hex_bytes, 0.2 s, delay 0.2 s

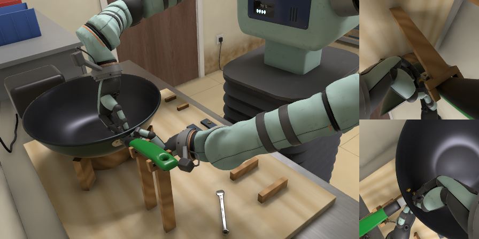R -143 381 543, 57 46 -68, -48 86 18, 0, tips 9 38 102, 18 44 104, 3 48 104. L -134 392 531, -86 -44 26, 36 -88 -30, 6, tips 15 -26 91, 15 -53 92, 5 -37 62. Base. Camera 1397, -4 56 83, 100 7 0

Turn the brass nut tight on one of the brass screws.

800800800800800800FFF8008008008008008008008008008067F17F8800800800F9F8017C680080D834803800800800800800800
